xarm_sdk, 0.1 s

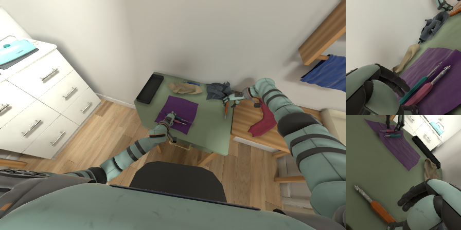R 581 -278 802, 0 0 -100, 20 98 0, 30, tips 13 18 105, 17 61 105, 4 60 105. L 444 60 783, 41 -10 -91, -88 20 -42, 25, tips 13 -21 104, 18 -58 105, 4 -58 105. Base. Camera 107 9 1398, 51 8 -85, 13 -99 -1
right.set_servo_cartesian([580.7, -277.9, 802.0, 179.8, -0.3, 168.3])
right.set_gripper_position(320)
right.move_thumb(12.8, 17.5, 104.7)
right.move_index(17.3, 60.5, 105.4)
right.move_middle(3.8, 60.4, 105.1)
left.set_servo_cartesian([443.7, 60.4, 783.2, -155.0, -0.2, -102.9])
left.set_gripper_position(266)
left.move_thumb(12.9, -20.6, 104.5)
left.move_index(18.0, -58.3, 105.4)
left.move_middle(3.9, -58.4, 104.9)
base.move(0.0, 0.0, 0.0)

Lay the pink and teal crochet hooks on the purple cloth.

right.set_servo_cartesian([580.7, -278.0, 802.0, 179.8, -0.3, 168.3])
right.move_thumb(13.1, 17.2, 104.5)
right.move_index(17.3, 60.0, 105.5)
right.move_middle(3.8, 60.5, 105.1)
left.set_servo_cartesian([444.1, 61.1, 779.3, -155.0, -0.1, -103.0])
left.set_gripper_position(268)
left.move_thumb(12.8, -20.3, 104.5)
left.move_index(18.0, -58.4, 105.4)
left.move_middle(3.9, -58.4, 104.8)
